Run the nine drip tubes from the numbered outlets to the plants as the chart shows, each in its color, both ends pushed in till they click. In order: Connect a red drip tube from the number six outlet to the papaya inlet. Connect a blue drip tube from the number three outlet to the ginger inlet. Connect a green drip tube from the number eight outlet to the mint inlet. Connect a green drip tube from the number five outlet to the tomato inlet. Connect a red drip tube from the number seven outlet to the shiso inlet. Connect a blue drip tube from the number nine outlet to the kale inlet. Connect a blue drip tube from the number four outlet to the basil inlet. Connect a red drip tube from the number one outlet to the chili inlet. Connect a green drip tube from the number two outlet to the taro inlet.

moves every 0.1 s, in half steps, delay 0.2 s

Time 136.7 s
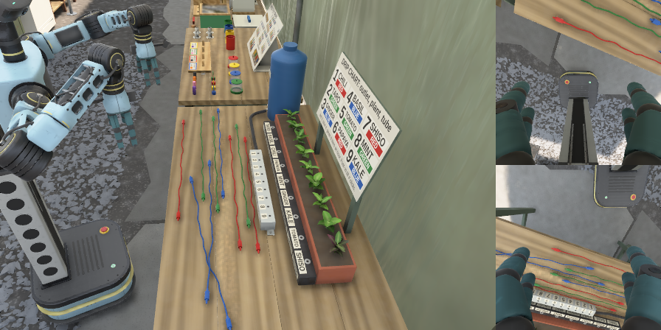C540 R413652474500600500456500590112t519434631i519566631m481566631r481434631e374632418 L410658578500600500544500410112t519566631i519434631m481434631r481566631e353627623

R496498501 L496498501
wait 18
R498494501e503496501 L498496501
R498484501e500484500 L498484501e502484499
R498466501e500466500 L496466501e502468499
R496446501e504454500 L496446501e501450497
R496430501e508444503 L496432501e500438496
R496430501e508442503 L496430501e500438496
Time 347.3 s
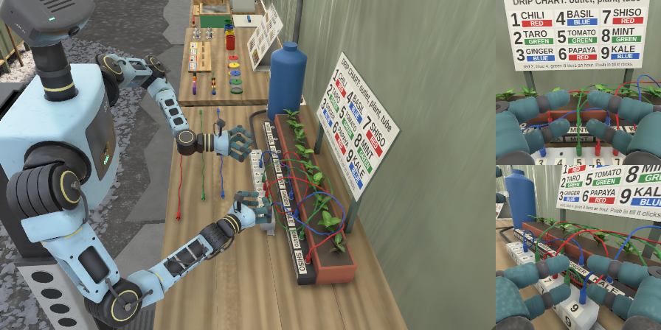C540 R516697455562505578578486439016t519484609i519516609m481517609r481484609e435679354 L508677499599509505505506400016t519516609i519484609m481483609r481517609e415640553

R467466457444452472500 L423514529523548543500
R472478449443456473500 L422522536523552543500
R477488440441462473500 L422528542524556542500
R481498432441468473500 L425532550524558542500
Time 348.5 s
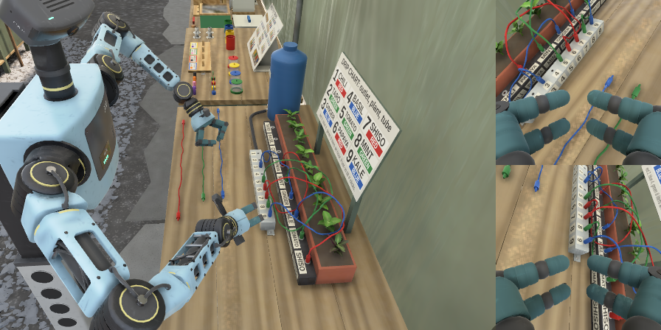C540 R502698428536564568580441514016t519484609i519516609m481517609r481484609e455637324 L479696520552573455421522443016t519516609i519484609m481483609r481517609e390610558

R454570423439526530500 L502582574554546535500
R459572430439528538500 L508582567557540536500
R465572443442528543500 L513578557554532535500
R473568452447526548500 L515572546551526532500
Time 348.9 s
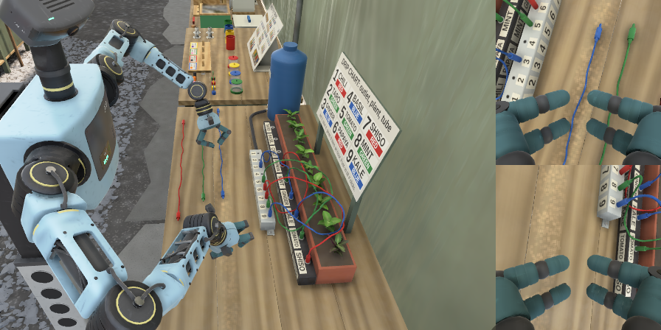C540 R495709416532586540588457520016t519484609i519516609m481517609r481484609e456637325 L478708531526590466405517473016t519516609i519484609m481483609r481517609e398618559

R483562466454524547500 L515562533547520527500
R489552476461520543500 L513554523542516525500
R496540484468516535500e540508562 L509542514533512520500
R499530492476510528500 L507532508525508516500
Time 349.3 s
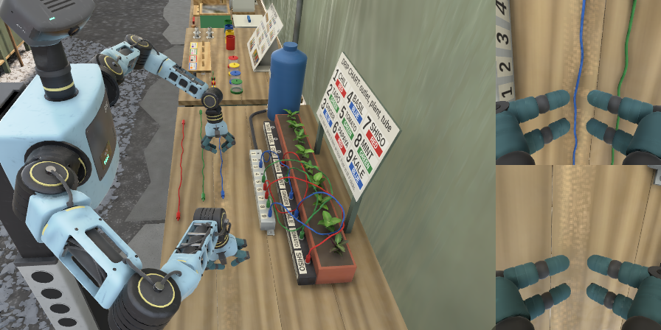C540 R492720409513598513598485515016t519484609i519516609m481517609r481484609e463639333 L479719538508599487401506488016t519516609i519484609m481483609r481517609e408629557

R500520496486506520500 L503522503517506511500
R499510498492504512500
hold
hold
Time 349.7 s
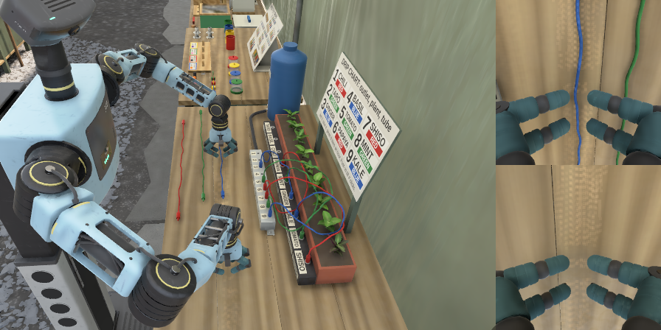C540 R492724408501600502599499512016t519484609i519516609m481517609r481484609e466640340 L480724539500600497400500493016t519516609i519484609m481483609r481517609e413634555

hold
hold
B500502500
B500508500
R497500499 B500518500
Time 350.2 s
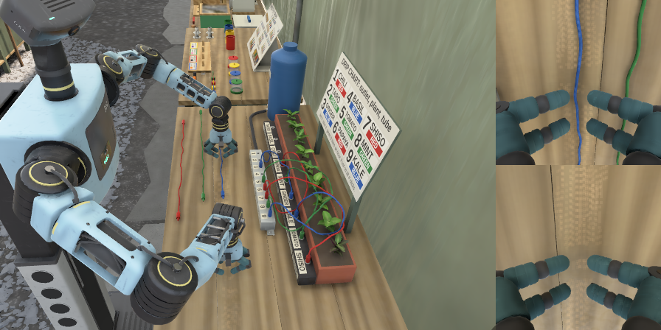C540 R491724408500600501599500511016t519484609i519516609m481517609r481484609e467640341 L480724539500600498400500493016t519516609i519484609m481483609r481517609e413634555

B500528500
L498502507500500500500 B500537500
B500545500
B500552501
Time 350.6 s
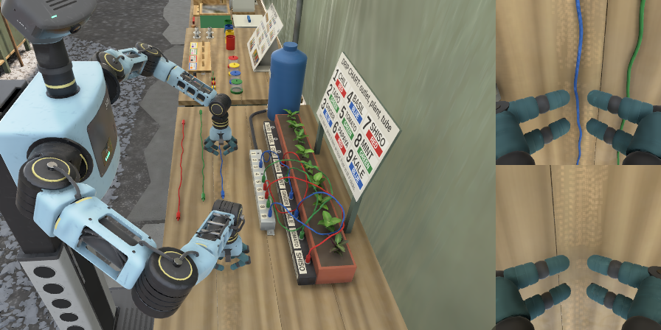C540 R491724413500600502599500511016t519484609i519516609m481517609r481484609e466640347 L480723544500600499400500493016t519516609i519484609m481483609r481517609e413634561

B500558501
B500562501
B500565500
B500566500
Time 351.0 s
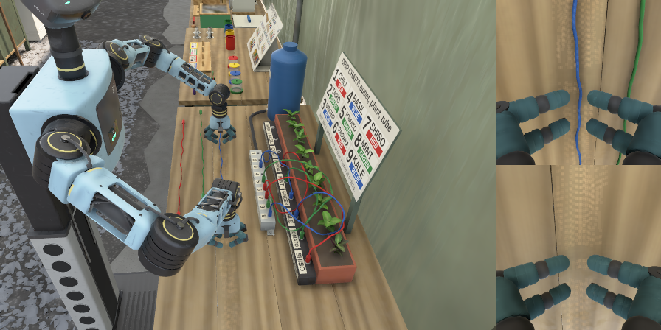C540 R489724438500600502599500511016t519484609i519516609m481517609r481484609e464640374 L477724569500600499400500493016t519516609i519484609m481483609r481517609e410634588

B500566500
B500564501
L497498497 B500561501
B500557501
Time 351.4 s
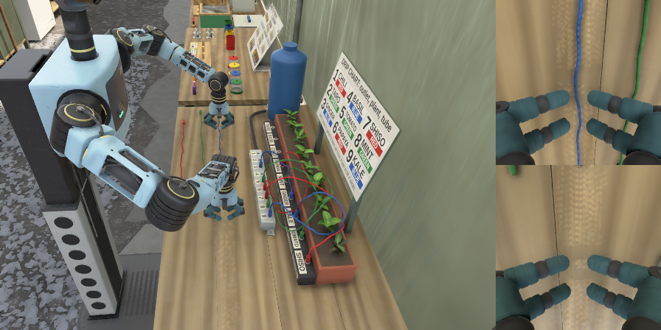C540 R487724462500600501599500511016t519484609i519516609m481517609r481484609e462640394 L475724593500600498400500493016t519516609i519484609m481483609r481517609e408634608

B500551500
B501544500
B501536500
B500527500
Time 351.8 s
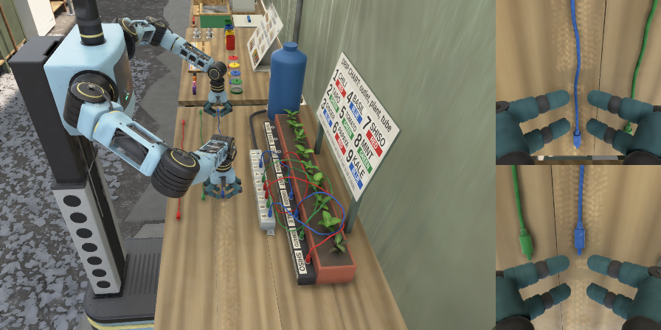C540 R484724488500600501599500511016t519484609i519516609m481517609r481484609e460640422 L472724619500600498400500492016t519516609i519484609m481483609r481517609e405634636

B500517500
hold
hold
hold
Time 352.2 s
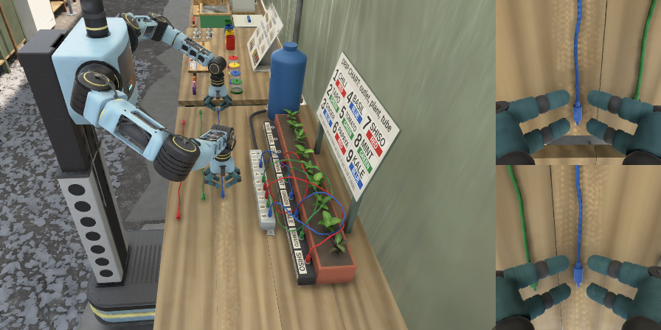C540 R484724498500600501599500511016t519484609i519516609m481517609r481484609e459640430 L472724629500600498400500492016t519516609i519484609m481483609r481517609e405634644

R497522499 L500520496 B500500500
R497540503500502500500 L499540498500498500500
R497552503 L499552498
R498546501 L499546498
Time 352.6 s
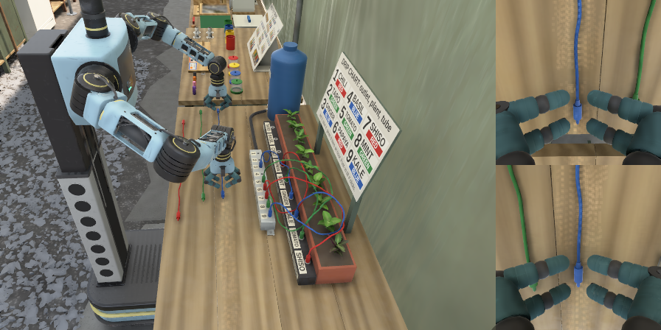C540 R484725497500600502599500511016t519484609i519516609m481517609r481484609e459642430 L472725628500600499400500492016t519516609i519484609m481483609r481517609e406636644

R499534496 L499534496
R499522496t500505500i500495500m500495500r500505500 L499520496t500495500i500505500m500505500r500495500
R497512499 L497510497
R497508499t500505500i500495500m500495500r500505500 L497506499t500495500i500505500m500505500r500495500
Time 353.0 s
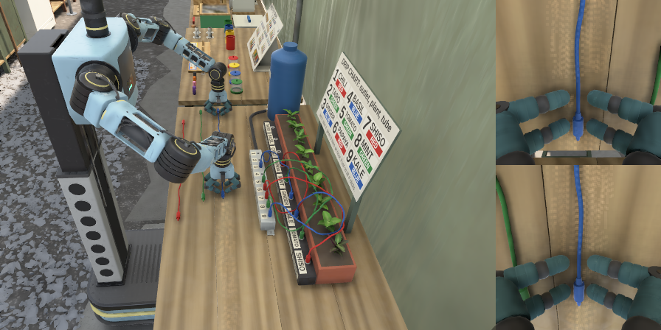C540 R484732498500600501599500511016t519484609i519516609m481517609r481484609e459645432 L472732628499600498400499492016t519516609i519484609m481483609r481517609e407639642

Rt500505500i500495500m500500501r500500501 Lt500495500i500505500r500495500
Rt500505500i500495500 Lt500495500i500505500m500499500r500501500
Rt500505500i500495500 Lt500495500i500505500r500501500
Rt500505500i500495500m500501501r500499501 Lt500495500i500505500
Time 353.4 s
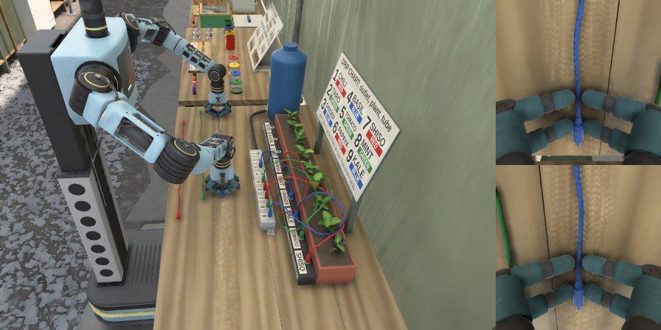C540 R484733498500600501599500511005t519490609i519511609m481513609r481488609e459645432 L472733628500600499400500492005t519510609i519489609m481487609r481512609e407639642

Rt500505500i500495500 Lt500495500i500505500
R499504498t500501499i500498499m500498500r500502500 L499502498t500499498i500503498m500502499r500497499
R499498498t500503497i500494496m500494497r500506497 L499496498t500497497i500506496m500506497r500494497
R499488498t500505496i500491494m500491495r500509495 L499486498t500495495i500509493m500509495r500491495
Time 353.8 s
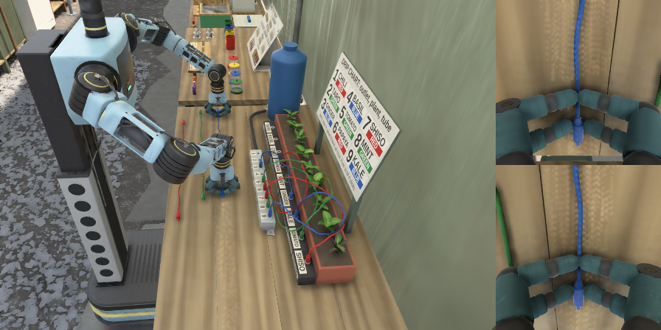C540 R483733498500600502599500511000t519494610i519509610m481514609r481487609e459645432 L472733628500600499400500492000t519506610i519492610m481486609r481513609e407639642

R497466499t500506496i500491494 L499462498t500494496m500509495
R497448499 L497444499
R495452498 L497450499
R497470497
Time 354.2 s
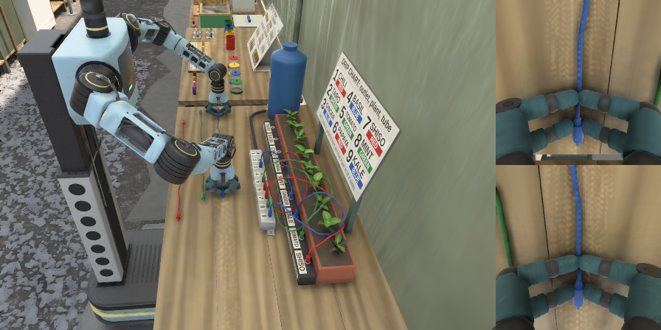C540 R484731498500600502599500511000t519494609i519508609m481512608r481489608e459643431 L472730628500600499400500492000t519506609i519493609m481488608r481511608e406637643

L499486498
hold
hold
L497498499
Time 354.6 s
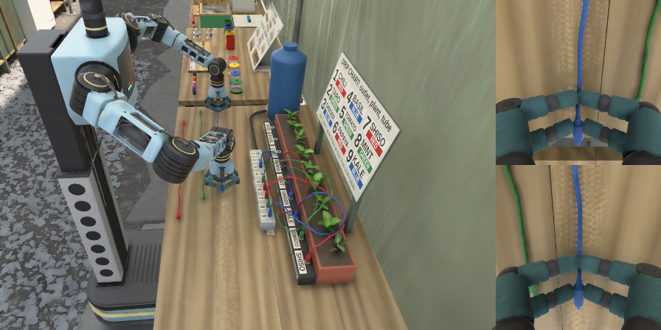C540 R483726497500600502599500511000t519494609i519508609m481512608r481489608e459642430 L472725628500600499400500492000t519506609i519493609m481488608r481511608e405636644

hold
hold
hold
hold
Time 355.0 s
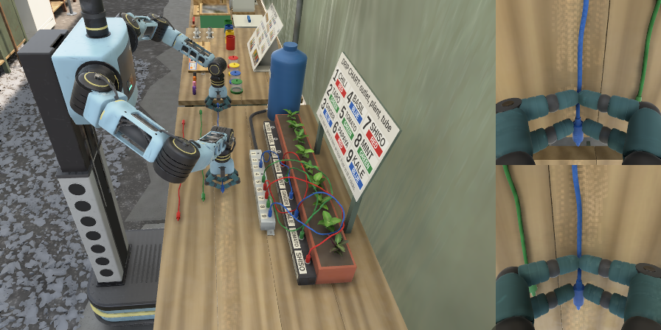C540 R483726498500600502599500511000t519494609i519508609m481512608r481489608e459642430 L472725628500600499400500492000t519506609i519493609m481488608r481511608e405635644

R500480500504502500500 L499480492496496500500
R501458502509506501500m500492495e500478483 L501458487489492500500
R505424502514510503500 L506424476481484501500
R510400503521514505500 L512398470473478502500
R519374504529520508500 L521370460465470505500
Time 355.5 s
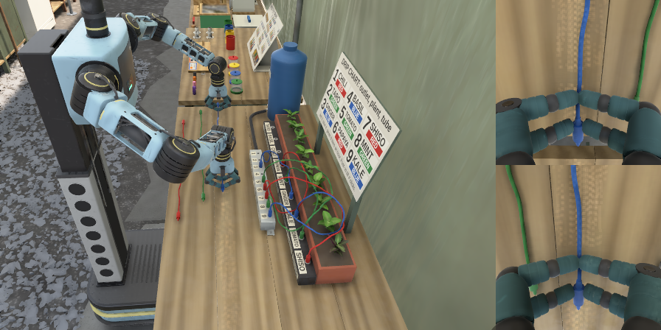C540 R484722498500600504600500509000t519494609i519508609m481512608r481489608e459639428 L472722627500600496401499489000t519506609i519493609m481488608r481511608e404633645

R527356505536526510500 L529354453457464506500
R540346504541530512500 L540342448449458506500
R550344502544534513500e477454455 L548342446445452506500
R563346502549538516500 L556344445441448507500
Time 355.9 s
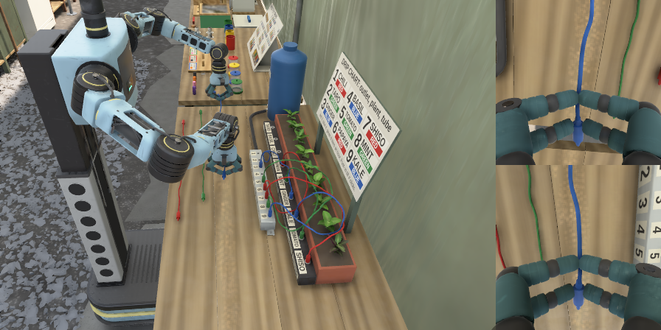C540 R487704499497598519600503498000t519494609i519507609m481512608r481489608e455633420 L476703621500598478404495474000t519506609i519493609m481488608r481511608e403628646

R571350501551542515500 L562348444441446507500
R579358500555544516500 L569356444438446506500
R585366498557546515500 L576366441438446506500
R591376498561546513500 L582376439437446503500e529502493
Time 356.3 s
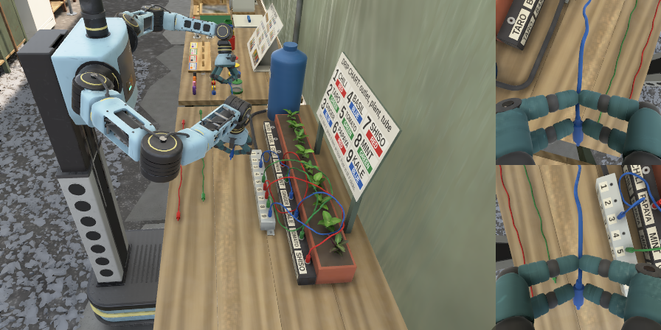C540 R496680500496590543597513480000t519494609i519507609m481512608r481489608e452627414 L485680612507587452414481452000t519506609i519493609m481488608r481511608e405627646

R595386496562548511500 L587388437436446501500
R600398499565548503500 L595400434434448495500
R602412498567546496500 L600412430433452487500
R599432501569540485500 L604434424436460477500
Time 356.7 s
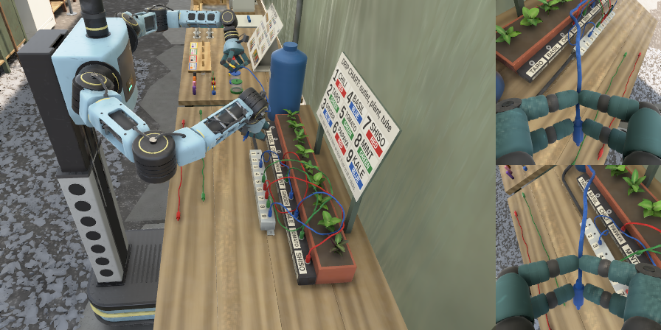C540 R508663501502576565590527466000t519494609i519507609m481512608r481489608e451627413 L496663604520571433428464441000t519506609i519493609m481488608r481511608e408627645

R591456502569532472500 L607456421439468468500
R575484506564526459500 L604484420448476458500
R561512509556524449500e476582511 L599512422458478452500
R541542512543532445500 L591542423477474451500
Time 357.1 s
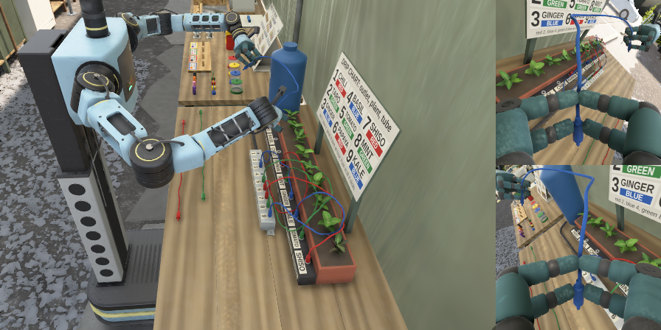C540 R525650502523544587584536459000t519494609i519507609m481512608r481489608e448633412 L514650591543539419437449442000t519506609i519493609m481488608r481511608e415634641

R525566514530542448500 L579564427493464453500
R509574512515552460500 L562572438507456461500
R498570511504556471500 L544568451515452471500
R493558509499558481500 L529556463517452478500
